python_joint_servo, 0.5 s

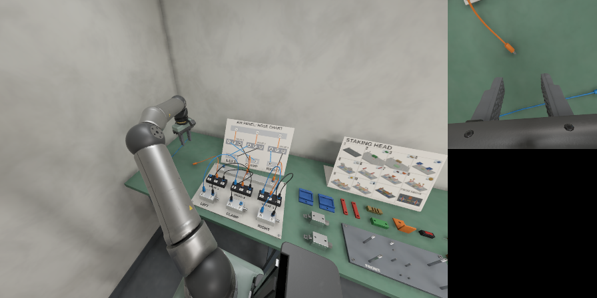R joints 25 50 -50 65 35 80 121, 445 -486 222, -3 1 -100, 18 98 0, 43. Torso joints 507. Base. Head -67 39. Camera -33 71 730, 31 -71 -63, -92 -40 0
arm.servo_j([0.441, 0.879, -0.865, 1.133, 0.614, 1.403, 2.106])
arm.gripper.move(0.043)
torso.move(0.507)
base.move(0.000, 0.000, 0.000)
head.move(-1.161, 0.680)

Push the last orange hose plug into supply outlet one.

arm.servo_j([0.454, 0.899, -0.831, 1.183, 0.687, 1.285, 2.109])
